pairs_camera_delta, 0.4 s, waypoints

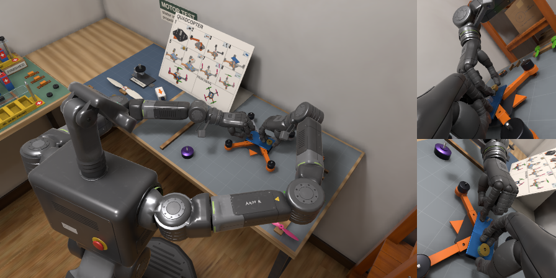R 230 9 1168, 0 65 76, -74 -51 45, 26, tips 15 26 124, 24 67 125, 6 67 125, -10 40 66, -22 39 59. L 157 -6 1194, 60 60 54, -78 29 55, 0, tips 21 -44 80, 17 -50 125, 6 -43 74, -10 -40 66, -22 -38 60. Base. Camera 935, 0 -65 -76

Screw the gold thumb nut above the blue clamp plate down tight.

R: position x=+0 y=-1 z=+2 rotation rx=+0.2 ry=-31.9 rz=-37.0 grip=-13 thumb thumb_x=+0 thumb_y=+4 thumb_z=+0 index index_x=+0 index_y=-8 index_z=+0 middle middle_x=+0 middle_y=-9 middle_z=+0 ring ring_x=+0 ring_y=+0 ring_z=+0 little little_x=+1 little_y=+0 little_z=-1 | L: position x=+0 y=+9 z=+11 rotation rx=+0.1 ry=-0.8 rz=+0.7 thumb thumb_x=+0 thumb_y=+0 thumb_z=+0 index index_x=+0 index_y=+0 index_z=-1 middle middle_x=+0 middle_y=+0 middle_z=+1 ring ring_x=+0 ring_y=+0 ring_z=+0 little little_x=+0 little_y=+0 little_z=+0 | base forward=+0 left=+0 turn_left=+0.0
